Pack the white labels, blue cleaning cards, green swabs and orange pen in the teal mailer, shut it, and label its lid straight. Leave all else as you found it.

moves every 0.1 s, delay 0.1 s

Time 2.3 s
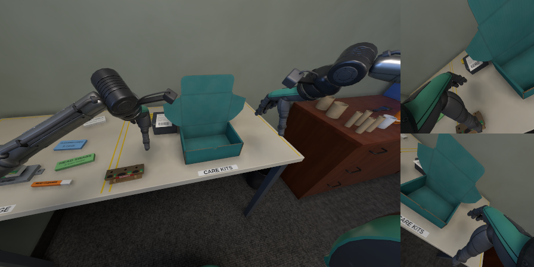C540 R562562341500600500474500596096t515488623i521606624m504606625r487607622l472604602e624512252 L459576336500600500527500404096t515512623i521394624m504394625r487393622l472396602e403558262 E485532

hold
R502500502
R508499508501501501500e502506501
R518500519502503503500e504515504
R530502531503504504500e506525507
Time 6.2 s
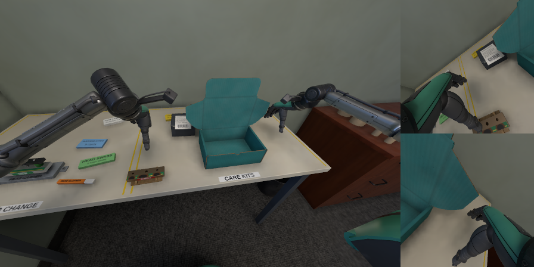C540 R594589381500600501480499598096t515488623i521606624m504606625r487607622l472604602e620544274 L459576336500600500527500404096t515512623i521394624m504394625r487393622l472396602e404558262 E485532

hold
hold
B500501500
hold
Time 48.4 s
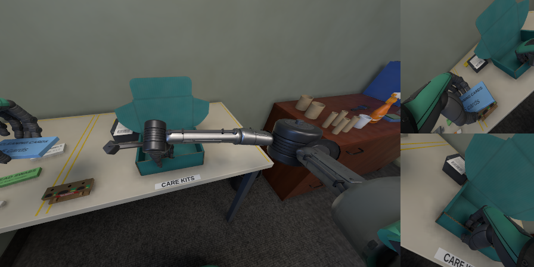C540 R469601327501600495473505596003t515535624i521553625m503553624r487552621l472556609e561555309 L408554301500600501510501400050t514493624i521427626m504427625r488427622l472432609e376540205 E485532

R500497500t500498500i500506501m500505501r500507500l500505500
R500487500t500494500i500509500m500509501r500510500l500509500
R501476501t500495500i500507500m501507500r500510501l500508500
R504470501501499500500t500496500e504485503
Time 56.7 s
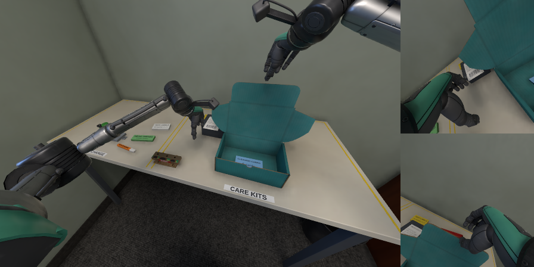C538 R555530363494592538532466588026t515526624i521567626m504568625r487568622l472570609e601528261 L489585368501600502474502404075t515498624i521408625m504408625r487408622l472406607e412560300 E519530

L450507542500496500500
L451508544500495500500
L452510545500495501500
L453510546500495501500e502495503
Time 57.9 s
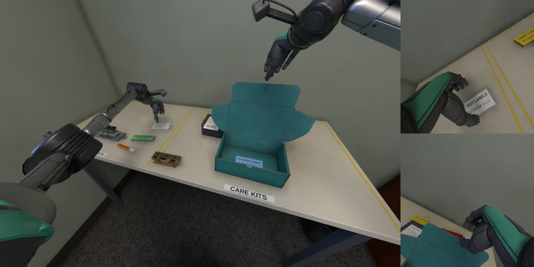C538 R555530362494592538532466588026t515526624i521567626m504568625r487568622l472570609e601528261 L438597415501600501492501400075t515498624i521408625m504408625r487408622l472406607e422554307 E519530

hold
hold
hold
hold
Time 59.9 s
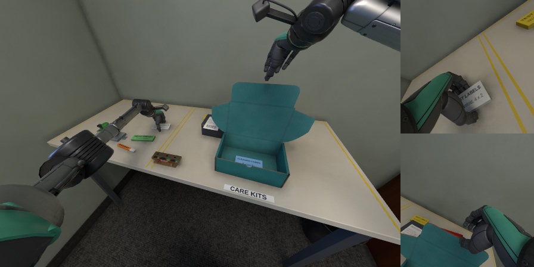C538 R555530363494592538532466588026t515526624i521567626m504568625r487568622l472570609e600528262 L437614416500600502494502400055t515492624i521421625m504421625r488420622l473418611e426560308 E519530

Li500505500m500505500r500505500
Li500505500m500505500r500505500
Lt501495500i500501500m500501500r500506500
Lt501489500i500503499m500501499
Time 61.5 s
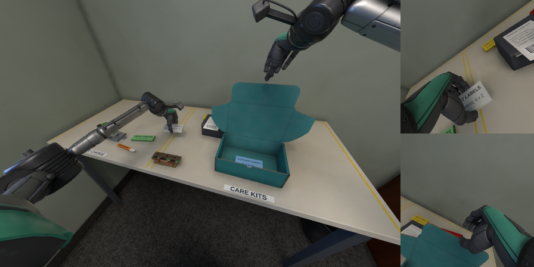C538 R555530363494592538532466588026t515526624i521567626m504568625r487568622l472570609e601528261 L463600392500600502485502401049t515490624i521425625m504425625r487426622l472410609e410562298 E519530

L548482455500504500500
L548482456499504500500
L550483457499504500500
L552484459499505500500
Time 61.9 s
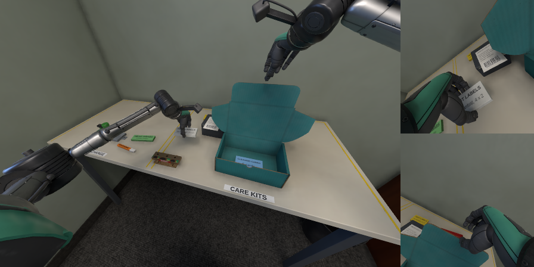C538 R555530363494592538532466588026t515526624i521567626m504568625r487568622l472570609e601528261 L485593372500600502479502402049t515490624i521425625m504425625r487426622l472410609e411562299 E519530

L553486460500505500500
L554488463500504500500e530503514
L556490466499504499500e536503515
L559493469499504500500e543503515
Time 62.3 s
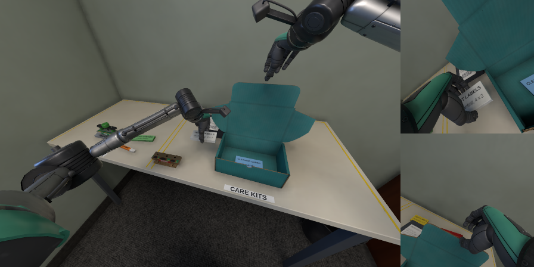C538 R555530363494592538532466588026t515526624i521567626m504568625r487568622l472570609e601528261 L507588357500600502473503404049t515490624i521425625m504425625r487426622l472410609e423564304 E519530

L561497472499503500500e549505513
L562502477500503500500e551504510
L561511480500503500500t498484499r501503499e551505505
L556523483500503500500e546508500
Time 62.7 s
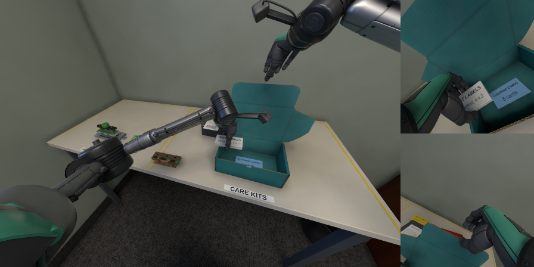C538 R555530363494592538532466588026t515526624i521567626m504568625r487568622l472570609e600528261 L529588348500600502469502405049t515490624i521425625m504425625r487426622l472410609e438565308 E519530

L548534486500502499500e538512495
L533541491500502499500e523515493
L518541496e511515492
L506534499e502512493
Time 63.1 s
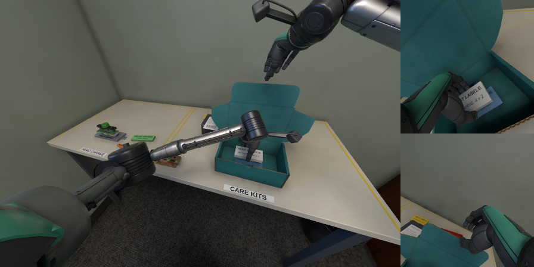C538 R555530363494592538532466588026t515526624i521567626m504568625r487568622l472570609e600528261 L547604343500600501466501406049t514490624i521426625m504425625r488426622l472410609e455571306 E519530

L501525500t500488499i500506499m500503500r500502500
L500513500t500496500i500502500m500501500r500501500
Lt500501500i500499500m500499500r500499500
L500500500t500501500i500499500r500499500l500499499
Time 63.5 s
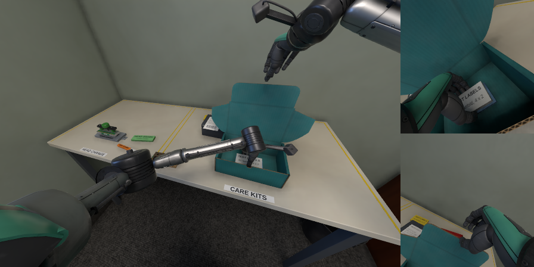C538 R555530363494592538532466588026t515526624i521567626m504568625r487568622l472570609e601528261 L548611343500600502466502406051t514491624i521425626m504425625r488425622l472410609e455574305 E519530

Lt500502500i500498500m500498500r500498500l500498499
Lt500502500i500497500m500497500r500497500l500497499
Lt500505500i500493500m500493500r500493500l499493497
Lt501508500i500487500m500487500r500486500l499490496
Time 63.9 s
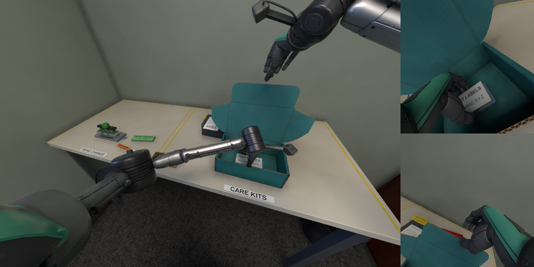C538 R555530363494592538532466588026t515526624i521567626m504568625r487568622l472570609e601528261 L548611343501600502466502406055t514493624i521422626m504422625r488423622l473410609e455574305 E519530

Lt501505500
Lt501501500l500495498
Lt500498500l501500500
Lt500498500l500503501
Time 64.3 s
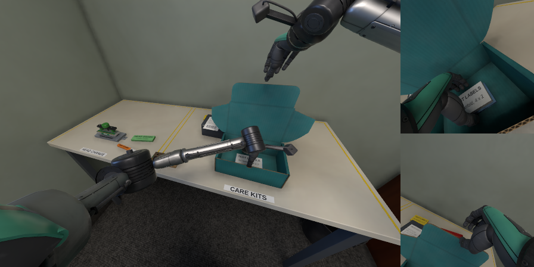C538 R555530363494592538532466588026t515526624i521567626m504568625r487568622l472570609e601528261 L548611343501600502466502406071t515497625i521410626m504410625r488409622l473404606e455574305 E519530

Ll500504502
Ll500503502
Ll500503501
L500497500l500503501
L498486500
L495472501l500502501
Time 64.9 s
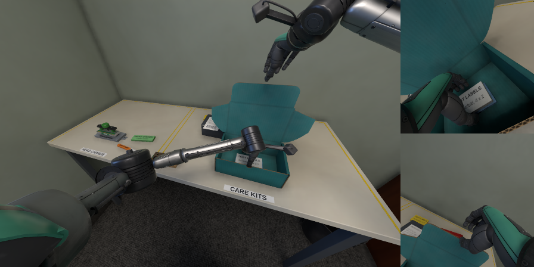C538 R555530363494592538532466588026t515526624i521567626m504568625r487568622l472570609e601528261 L547611343501600502466502406071t515497625i521410626m504410625r488409622l472408608e455573305 E519530

L485459503501499500500
L474454506l500500501
L460459509500498500500l500499500e469485508
L448470512t500498500i500502500m500503500r500502500l500504501e458488504
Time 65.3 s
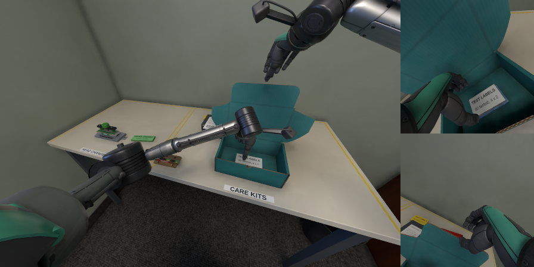C538 R555530363494592538532466588026t515526624i521567626m504568625r487568622l472570609e600528261 L538593346501600503468503405071t515497625i521410626m504410625r488409622l472408608e447568308 E519530

L441480516499498501500t500496500i500504500m500505500r500504500e451491499
L439487517499498501500t500496500i500504500e449493493
L439491518500498500500t500499500i500499500m501500500r500504500e449493489
L439493519500498500500t500495500i500502500m500501500r500502500e450492486
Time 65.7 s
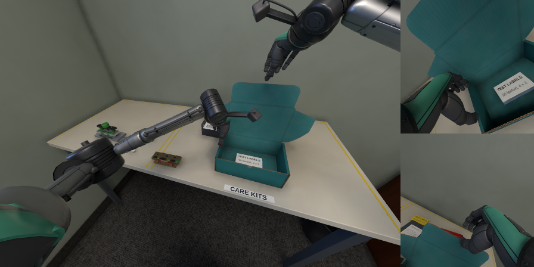C538 R555530363494592538532466588026t515526624i521567626m504568625r487568622l472570609e601528261 L514586352501600502470503405064t515493625i521414626m504414625r488413622l472413609e427564306 E519530

L440495521t500499500e453490483
L440495523500498500500t500497500i500502500e457487482
L441495524500498500500t500491500i500505500m500503500
L441496524500498501500t500500499i500500499m501500500
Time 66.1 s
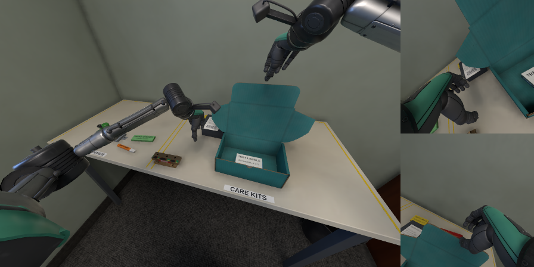C538 R555530363494592538532466588026t515526624i521567626m504568625r487568622l472570609e601528261 L492584360501600503472503404061t515491625i521415626m504415625r488414622l472413609e413561300 E519530

L441496525500498500500t500502500i500499500
L442498526500498500500t500505500i500498500m500499500
L442500527500498500500
L442501528500497500500
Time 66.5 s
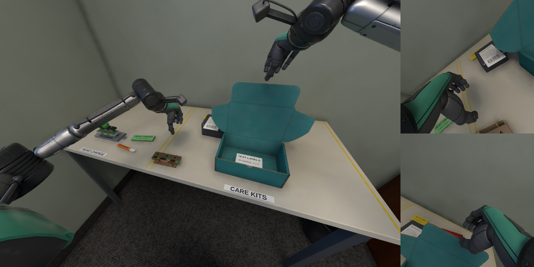C538 R555530363494592538532466588026t515526624i521567626m504568625r487568622l472570609e601528261 L468583370501600502475502403061t515491624i521415625m504415625r488414622l472413609e399556292 E519530

L442503528500497500500
L443507527500496500500
L444512526501496500500
L444516526501496500500
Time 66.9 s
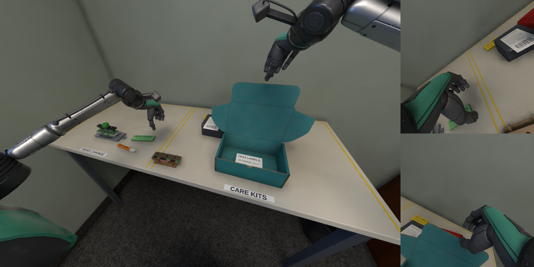C538 R555530363494592538532466588026t515526624i521567626m504568625r487568622l472570609e601528261 L442586382501600502480502402061t515491624i521415625m504415625r488414622l472413609e393552286 E519530

L445519525501495501500e497497497
L449522523500495501500
L458520518501495500500
L470517513501497500500
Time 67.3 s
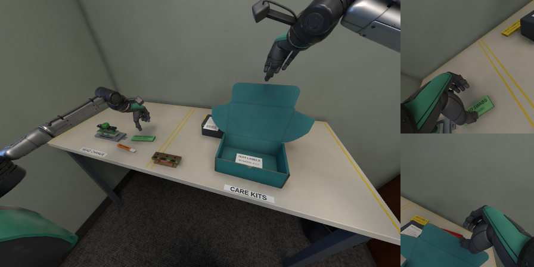C538 R555530363494592538532466588026t515526624i521567626m504568625r487568622l472570609e601528261 L421594392501600503486503401061t515491624i521415625m504415625r488414622l472413609e393552286 E519530

L484509507
L495503502500499501500
hold
hold
